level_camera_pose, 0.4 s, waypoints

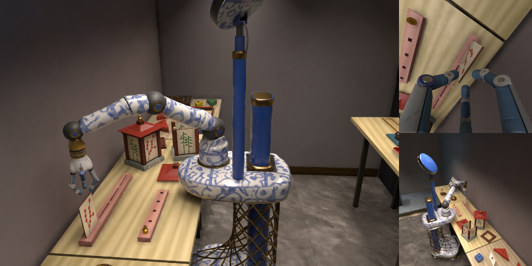R -482 702 1139, 0 100 1, -99 0 11, 30, tips 0 -23 146, 20 11 147, -20 11 147. Base. Camera 920, -1 39 92, 100 3 0
R380675535500600501401500511030t500500500i500500500m500500500 B500500500

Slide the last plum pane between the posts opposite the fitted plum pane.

R378681532499600501401499511030
